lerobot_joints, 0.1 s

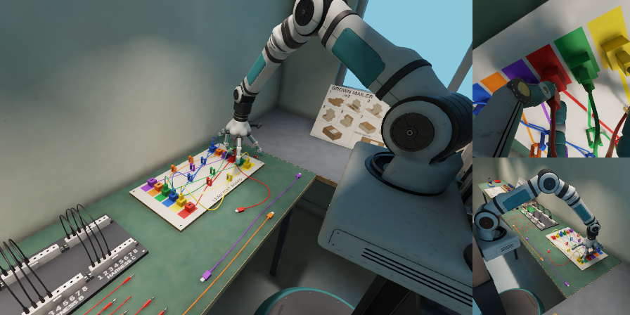R joints 28 57 84 8 37 -125, 615 -264 824, 8 6 -100, -2 100 5, 79, tips 0 -7 146, 111 -36 129, 69 94 130, -3 19 147, -110 -36 130. Torso joints 735. Base. Camera 162 532 1367, 41 -74 -54, -85 -52 7
{"j1.pos": 27.5, "j2.pos": 56.6, "j3.pos": 84.2, "j4.pos": 8.2, "j5.pos": 36.8, "j6.pos": -125.1, "grip.pos": 50, "thumb_x.pos": 0.0, "thumb_y.pos": -7.0, "thumb_z.pos": 145.8, "index_x.pos": 111.2, "index_y.pos": -36.5, "index_z.pos": 129.4, "middle_x.pos": 69.1, "middle_y.pos": 94.3, "middle_z.pos": 129.5, "ring_x.pos": -3.5, "ring_y.pos": 18.9, "ring_z.pos": 147.1, "little_x.pos": -110.4, "little_y.pos": -36.0, "little_z.pos": 130.1, "t1.pos": 735.2, "forward.pos": 0.0, "left.pos": 0.0, "turn_left.pos": 0.0}

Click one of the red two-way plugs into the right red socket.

{"j1.pos": 27.4, "j2.pos": 56.9, "j3.pos": 84.2, "j4.pos": 8.2, "j5.pos": 36.6, "j6.pos": -125.1, "grip.pos": 41, "thumb_x.pos": 0.0, "thumb_y.pos": 5.3, "thumb_z.pos": 138.2, "index_x.pos": 111.7, "index_y.pos": -35.9, "index_z.pos": 129.4, "middle_x.pos": 69.4, "middle_y.pos": 94.7, "middle_z.pos": 129.0, "ring_x.pos": 0.0, "ring_y.pos": -0.6, "ring_z.pos": 137.6, "little_x.pos": -111.5, "little_y.pos": -36.3, "little_z.pos": 129.0, "t1.pos": 735.2, "forward.pos": 0.0, "left.pos": 0.0, "turn_left.pos": 0.0}
